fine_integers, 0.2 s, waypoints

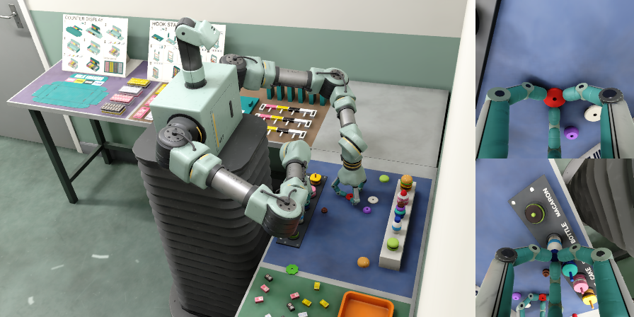R 340 -22 61, 0 0 -100, -50 87 0, 11, tips 0 -14 133, 12 7 133, -12 8 133. L 481 139 2, 0 0 -100, 50 86 0, 28, tips 0 22 132, 20 -10 132, -18 -11 132. Base. Camera 732 -1162 1262, -36 70 -62, 92 37 -11
34013,-2211,6150,-8072,30343,18,1139,0,-1361,13282,1176,661,13299,-1172,763,13290,48069,13910,201,-8182,-30292,-63,2809,0,2242,13248,2026,-1030,13228,-1782,-1109,13223,0,0,0

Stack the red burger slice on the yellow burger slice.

34025,-2211,5930,-8208,30318,13,1275,0,-1561,13282,1276,761,13299,-1272,863,13290,47869,13930,2252,-8180,-30292,-61,1362,0,642,12148,-474,-30,11328,118,392,11523,9,7,0
